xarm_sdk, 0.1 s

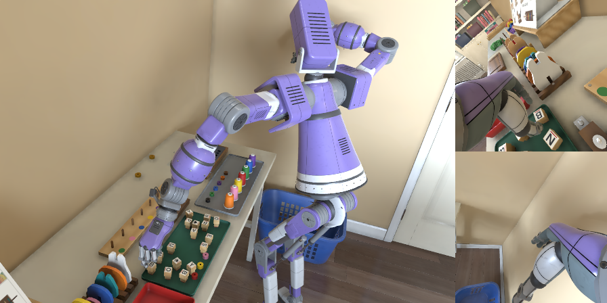R 452 -355 442, 0 0 -100, 100 0 0, 96, tips 15 -12 123, 21 106 124, 4 106 125, -13 107 122. L -35 739 70, 0 -1 -100, 45 -89 1, 26, tips 15 -19 124, 15 -76 126, 6 -43 74, -10 -40 66. Base. Camera -760 1061 893, 68 -55 -48, -59 -80 8
right.set_servo_cartesian([451.7, -355.0, 441.8, 179.8, -0.1, 90.1])
right.set_gripper_position(850)
right.move_thumb(14.9, -12.0, 123.1)
right.move_index(21.1, 105.6, 124.2)
right.move_middle(3.9, 106.3, 125.3)
right.move_ring(-12.5, 106.7, 121.6)
left.set_servo_cartesian([-34.9, 739.0, 69.8, 179.6, 0.3, 27.0])
left.set_gripper_position(230)
left.move_thumb(15.3, -18.6, 124.4)
left.move_index(14.7, -75.6, 125.9)
left.move_middle(6.3, -43.4, 74.2)
left.move_ring(-10.2, -40.5, 66.1)
base.move(0.0, 0.0, 0.0)

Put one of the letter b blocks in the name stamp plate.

right.set_servo_cartesian([451.7, -355.2, 441.5, 179.8, 0.0, 90.1])
left.set_servo_cartesian([-34.7, 741.3, 63.9, 179.9, 0.2, 27.0])
left.set_gripper_position(229)
left.move_index(14.6, -75.2, 125.9)
left.move_middle(6.2, -43.6, 74.4)
left.move_ring(-10.2, -40.4, 65.3)
base.move(0.0, -0.1, 0.0)
